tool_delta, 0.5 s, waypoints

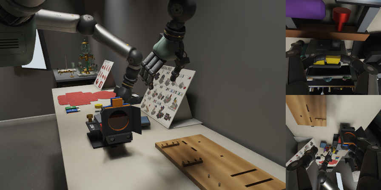R 52 128 822, -24 88 41, -86 0 -50, 80, tips 0 -50 145, 23 48 147, 0 48 147, -23 48 146. L -155 364 1256, -44 90 -8, 12 -3 -99, 29, tips 0 24 129, 23 -78 145, 0 -23 131, -23 -79 144. Base. Camera 406, -1 21 98, 100 5 0

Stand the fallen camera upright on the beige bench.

R500500500500500500499t500500500i500500500m500500500r500499500 L501499500501489499485t500496499i500494497m500505498r500496498 B500500500
